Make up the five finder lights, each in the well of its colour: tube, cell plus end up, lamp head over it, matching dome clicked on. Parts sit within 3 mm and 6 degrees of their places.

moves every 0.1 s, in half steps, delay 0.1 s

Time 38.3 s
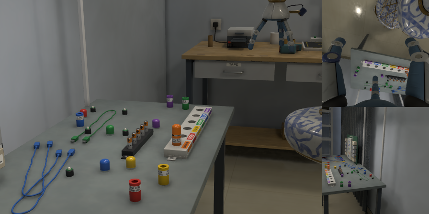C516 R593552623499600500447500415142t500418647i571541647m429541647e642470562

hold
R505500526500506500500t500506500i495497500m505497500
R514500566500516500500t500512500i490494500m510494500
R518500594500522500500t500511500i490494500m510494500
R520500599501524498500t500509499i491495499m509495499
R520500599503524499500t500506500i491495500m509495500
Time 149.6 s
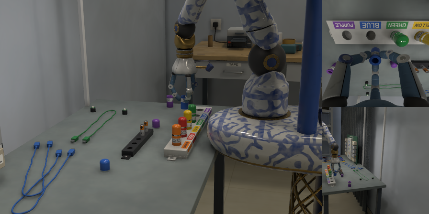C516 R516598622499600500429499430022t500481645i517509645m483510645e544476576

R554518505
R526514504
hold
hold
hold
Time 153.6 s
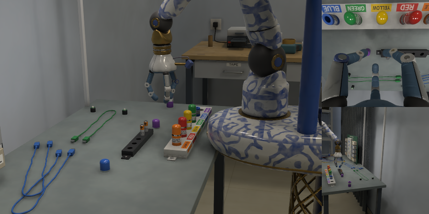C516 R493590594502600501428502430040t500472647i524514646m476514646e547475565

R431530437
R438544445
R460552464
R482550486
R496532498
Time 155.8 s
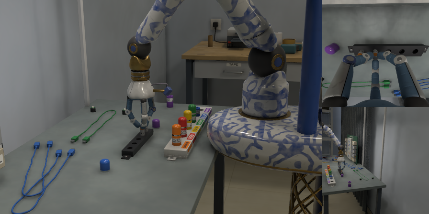C516 R477607578500600500428500431010t500487646i511507645m489507646e528486555

hold
hold
R500496500i488493493
R500478500
R503456503
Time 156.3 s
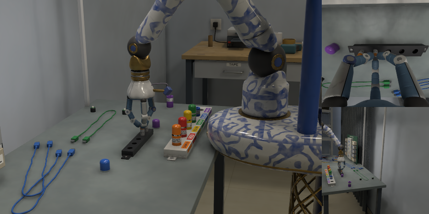C516 R477606578500600500428500431008t500488645i511506645m489506645e528486555

R513436512
R524424525
R546432545e567464527
R565448559e566466533
R573468569
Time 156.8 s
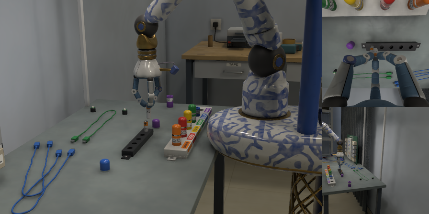C516 R485590585499600500428499430008t500488645i511506645m489506645e541478559

R578482573
R579492576
R579496576
R579500576
R581502576
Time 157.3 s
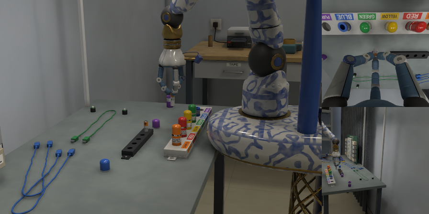C516 R505587604499600499428499430008t500488645i511506645m489506645e556472570

R580504574
R576506572
R561514557
R541520538
R520514521
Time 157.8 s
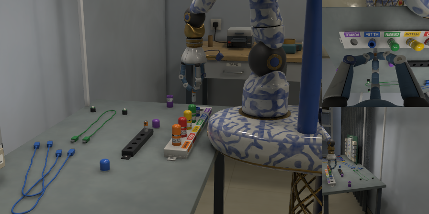C516 R523589621499600499428499430008t500488645i511506645m489506645e562471576

hold
R499500502501500498500
hold
hold
hold
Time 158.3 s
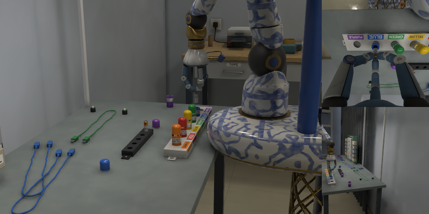C516 R524590623500600500428500430008t500488645i511506645m489506645e559472576

R500516500
R500530500e453510494
R498530499501500498500e455512495
R500524500e468510500
R500532500e463512506
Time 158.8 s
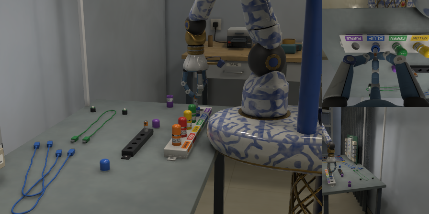C516 R524595623501600500428501430008t500488645i511506645m489506645e552473575

R500544500e452516511
R500542500e458516513
R503530499e471512512
R503514499e486506507
R500504500e497502503
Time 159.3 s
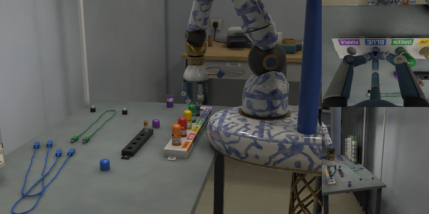C516 R524604623501600500428501430008t500488645i511506645m489506645e542477578

Re499502502
hold
Rt500507497i490495495m510494495
Rt500502499i497498498m503498498
R500500500t500499500i501500500m499500500
Rt500499500i501501500m499501500
Rt500499500i502501500m499501500
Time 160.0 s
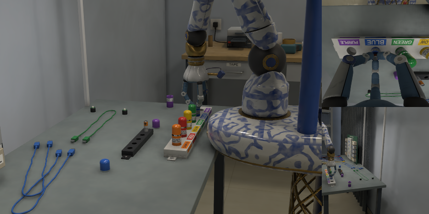C516 R524604623501600500428501430011t500486645i512506645m488507645e542477578

Rt500498499i502501500m498501500
Rt500494500i506503501m494503501
Rt500487500i513508501m487508501
R499496502t500489502i515509502m485509502
R495482502t500492501i508505501m485508502
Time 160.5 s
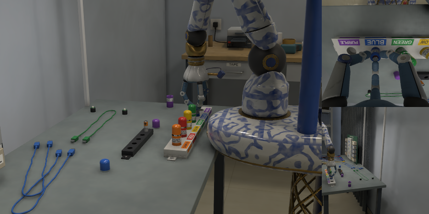C516 R524604623501600500428501430029t500477645i520511645m481511645e542477578

R484468507i502501501m495503501
R456468517m501499500
R429476531
R411486539i499500500e438528503
R408492540499498502500e432534507
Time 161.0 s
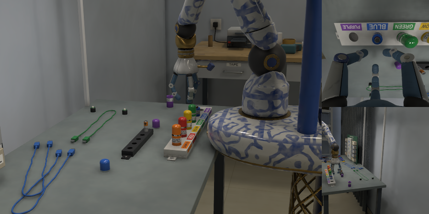C516 R513598628501600500428501431042t500472646i525514647m474515646e540477576

R408498540e435538512
R406500539e438542516
R406502539e440544519
R408502540e443546522
R408502540e446550526
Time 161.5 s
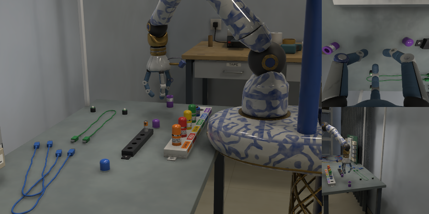C516 R488597638501600500429500430041t500472646i525514647m475515646e523488579

R405504541e449554529
R406510539e450560532
R410518541
R416532537
R428546533501498503500
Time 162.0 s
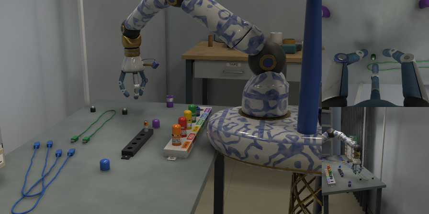C516 R464600648501600500428500430041t500472646i525514647m475515646e508504587

R452552522
R478546511
R494528504
hold
hold
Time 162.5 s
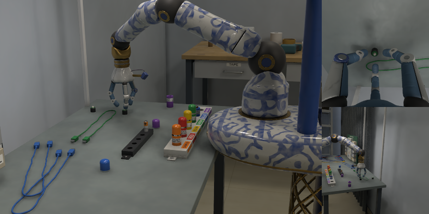C516 R455610652500600500429500429041t500472646i525514647m475515646e502517594

hold
hold
R499520502t500505500i495497500m504498500
R498538504t500511500i490494500m509495500
R498536504t500511500i490494500m510494500
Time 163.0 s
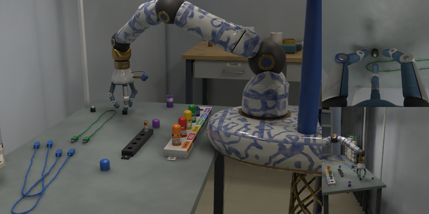C516 R455613653500600500429500430036t500474646i523513647m476514646e502517595

R499522502t500505500i495497500m508495500
Rt500504500i496498500
R500504500t500503499i496498498m503499499
Rt500507497i491495495m507496496
Rt500510495i487492492m512493493
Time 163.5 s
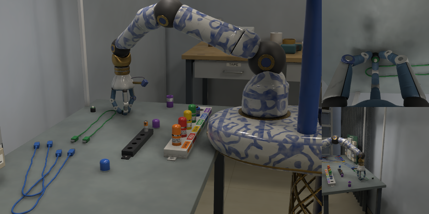C516 R455617653500600500429500430018t500483646i514509647m485509646e501520596

Ri487492493m512493493
R503496499
R503474499e502490490
R505448498
R519426490
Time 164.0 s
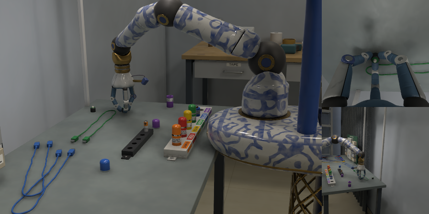C516 R455614653500600500429500430015t500484646i513508646m486507646e501519595

R536416485
R560424475
R576440466
R589460463e548428457
R594476461
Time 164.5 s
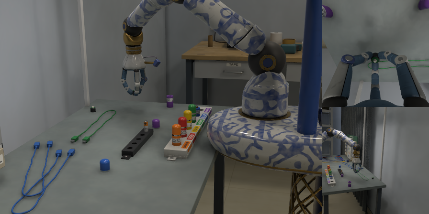C516 R469596647499600500429499429015t500484646i513508646m486507646e511501588

R597488458
R600494456
R598498456
R597500458e560456475
R600500456
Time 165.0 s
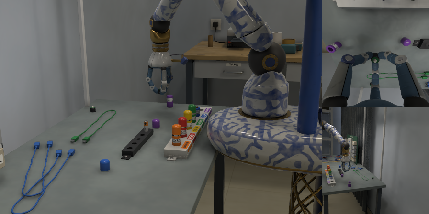C516 R495593636499600500429499429015t500484646i513508646m486507646e526485579

R599500458499502497500
R597504458
R592508460
R571514469
R547518480
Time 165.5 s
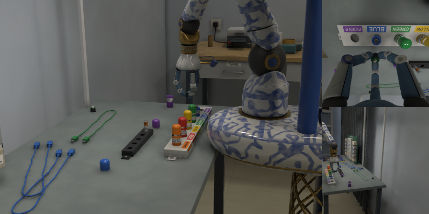C516 R520595625499600500429499430015t500484646i513508646m486507646e546475576

R523514490i488493494m512495494
hold
hold
hold
hold
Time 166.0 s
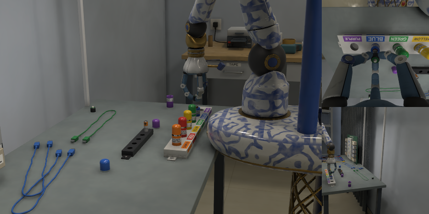C516 R524597623500600500429500430015t500484646i513508646m486508646e550474576

R503516499
R504532500502500501500
R504534502
R502526501e468512504
R500516500e478508500
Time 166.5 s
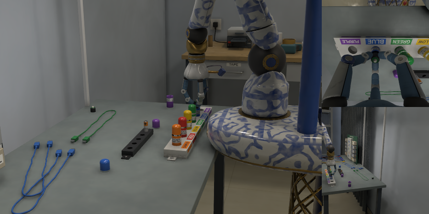C516 R525603623500600501429500430015t500484646i513508646m486508646e545475577

Re494504500
hold
hold
R500500500t500507497i491495496m509496496
R500498500t500502499i497498499m503499499
Rt500499500i501500500m499500500
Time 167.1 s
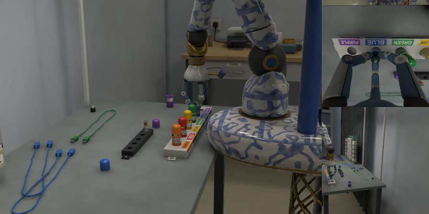C516 R525604623500600501429500430015t500484646i514508646m486508645e542477577

Rt500499500i501500500m499500500
Rt500498500i501501500m499501500
Rt500498500i502501500m498501500
Rt500494500i506503500m495503500
R500496500t500489500i511506500m490506500
R500480500t500488500i510506500m490506500
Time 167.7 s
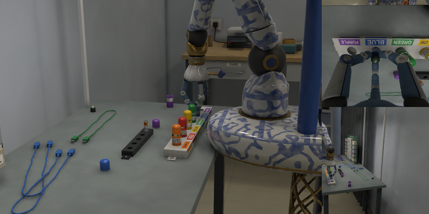C516 R524604623500600501429500430023t500480646i517510646m483510646e543477577

R499462497
R490442487i504502500
R479432472t500499501i502501500m498501501
R464444446
R447464424
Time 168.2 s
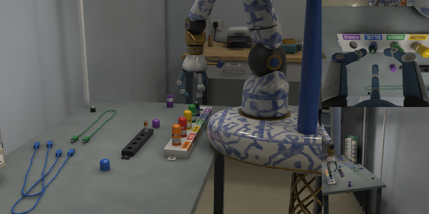C516 R522593620499600501429500430047t500468646i527516647m473515646e557472574

R436482413
R436492409
R436498407
R436500407
R436500409
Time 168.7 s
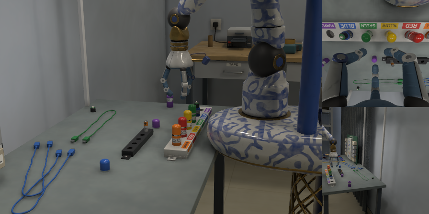C516 R508588598501600501429502430048t500468647i528516647m472516647e562471572

R436500407
R436502407
R436502407497500503500
R436502407
R437500410e459520447
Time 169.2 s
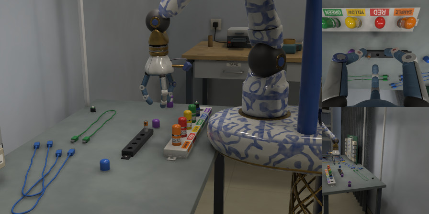C516 R491588574501600501429501430048t500468647i528516647m472516647e552474561

R436502409
R436502409
R436502409
R436502407
R436504407
